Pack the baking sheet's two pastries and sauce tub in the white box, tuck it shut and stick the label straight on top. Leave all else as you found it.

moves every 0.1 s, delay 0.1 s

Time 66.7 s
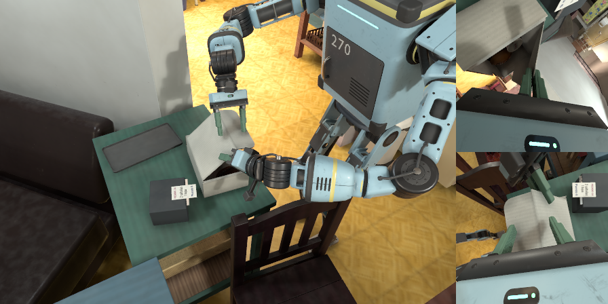C546 R503672433512581443406491467060e509631540 L494679417433539563437425479005e606645368

R490512498496501513500e500502506
R491511498496501512494
R489511497497501510500
R492510498498500508500 L501497503502501501500
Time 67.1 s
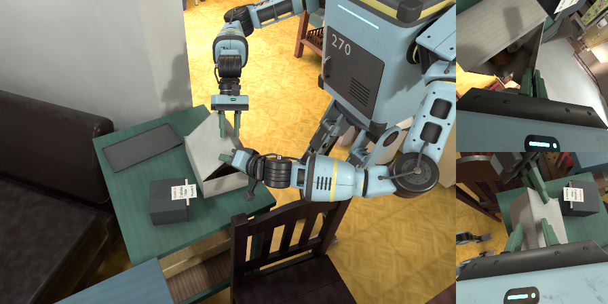C546 R500674432498578438409472469036e510632543 L494679417432540562437425480005e606645368

R495508499498500508500 L502499503501501503500
R499509501498500509500 L503501504500501506500
R501512502497500510500 L505503504499501509500
R503514502497501511500 L506505505498501510500
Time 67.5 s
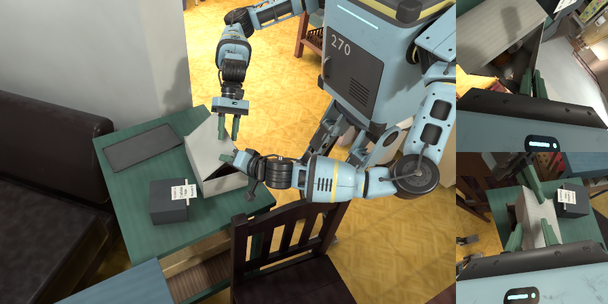C546 R499677432489575435413461470036e510634544 L495680417430537561441422481005e608647369

R503515502497501511500 L506506505498502511500
R503515502497500510500 L506507505498502511500
R503514502497500509497 L506507505498502511500
R502512502497500508500 L506507505498502509500
